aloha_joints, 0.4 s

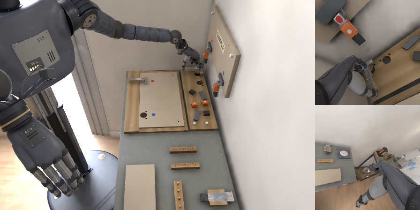R joints 81 50 -57 122 64 -100 61, 504 -192 1302, 0 0 -100, 100 0 0, 96, tips 15 -12 123, 21 106 124, 4 106 125, -13 107 122, -28 104 102. L joints -29 43 41 75 50 -45 1, 282 728 924, 0 0 -100, -75 -66 0, 56, tips 15 1 125, 15 -95 126, 6 -44 68, -10 -40 60, -21 -40 54. Torso joints 886. Base. Camera 847 -263 1783, -44 53 -72, 77 63 -1
[-0.502, 0.751, 0.714, 1.303, 0.873, -0.782, 0.021, 0.58, 0.015, 0.001, 0.125, 0.015, -0.095, 0.126, 0.006, -0.044, 0.068, -0.010, -0.040, 0.060, -0.021, -0.040, 0.054, 1.415, 0.872, -0.998, 2.121, 1.110, -1.742, 1.064, 1.00, 0.015, -0.012, 0.123, 0.021, 0.106, 0.124, 0.004, 0.106, 0.125, -0.013, 0.107, 0.122, -0.028, 0.104, 0.102, 0.886, 0.000, 0.000, 0.000]

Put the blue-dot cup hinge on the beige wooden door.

[-0.602, 0.638, 0.762, 1.597, 0.725, -0.880, 0.195, 0.43, 0.015, -0.016, 0.127, 0.015, -0.079, 0.128, 0.006, -0.044, 0.064, -0.010, -0.041, 0.058, -0.021, -0.041, 0.052, 1.414, 0.876, -0.997, 2.123, 1.111, -1.740, 1.063, 1.00, 0.015, -0.012, 0.123, 0.021, 0.106, 0.124, 0.004, 0.106, 0.125, -0.013, 0.107, 0.122, -0.028, 0.104, 0.102, 0.886, 0.000, 0.000, 0.000]
